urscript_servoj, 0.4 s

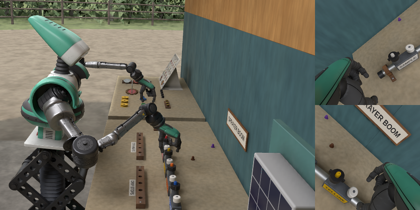R joints 49 51 -40 114 45 -80 39, 528 -199 986, 2 1 -100, 99 11 2, 34, tips 15 13 124, 15 80 125, 6 44 70, -10 41 61, -22 40 56. L joints 71 99 -65 112 84 -54 16, 452 453 1027, 0 1 -100, -100 0 0, 30, tips 15 -16 124, 15 -78 125, 6 -44 74, -10 -40 66, -21 -39 59. Torso joints 280. Base. Camera 355 -1710 1632, 7 96 -28, 100 -6 4
servoj([0.8618, 0.8929, -0.6976, 1.9963, 0.7841, -1.4001, 0.6765]) # right
rq_move(165) # right
set_thumb([0.015, 0.013, 0.124]) # right
set_index([0.015, 0.080, 0.125]) # right
set_middle([0.006, 0.044, 0.070]) # right
set_ring([-0.010, 0.041, 0.061]) # right
set_little([-0.022, 0.040, 0.056]) # right
servoj([1.2360, 1.7355, -1.1281, 1.9524, 1.4667, -0.9406, 0.2844]) # left
rq_move(177) # left
set_thumb([0.015, -0.016, 0.124]) # left
set_index([0.015, -0.078, 0.125]) # left
set_middle([0.006, -0.044, 0.074]) # left
set_ring([-0.010, -0.040, 0.066]) # left
set_little([-0.021, -0.039, 0.059]) # left
set_torso([0.280])
set_base([0.000, 0.000, 0.0000])

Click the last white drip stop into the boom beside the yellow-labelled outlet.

servoj([0.7836, 1.1477, -0.5119, 2.0608, 1.0254, -1.3517, 0.5703]) # right
rq_move(129) # right
set_thumb([0.015, 0.005, 0.124]) # right
set_index([0.015, 0.090, 0.125]) # right
set_middle([0.007, 0.044, 0.073]) # right
set_ring([-0.010, 0.041, 0.065]) # right
set_little([-0.022, 0.040, 0.059]) # right
rq_move(176) # left
set_index([0.014, -0.078, 0.125]) # left
set_base([0.000, 0.000, -0.0003])
